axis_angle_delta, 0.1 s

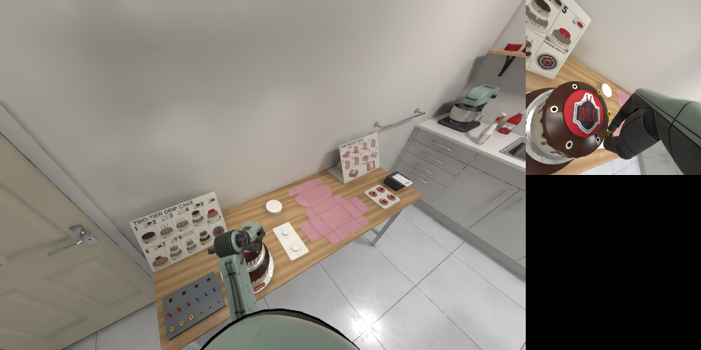R 495 135 1056, 3 -34 -94, 100 9 0, 2, tips 20 40 149, 22 70 150, 8 53 83, -13 50 74. Base. Head 13 42. Camera 112 19 1816, 72 17 -67, 22 -97 0

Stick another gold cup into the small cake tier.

position: -0.7 -0.2 -0.3; gripper: 0.0; thumb: 0.0 0.5 -0.2; index: 0.1 -0.4 -0.1; middle: 0.0 0.0 0.0; ring: 0.0 0.0 0.1
base: 0.0 0.0 0.0
head: -0.1 0.0
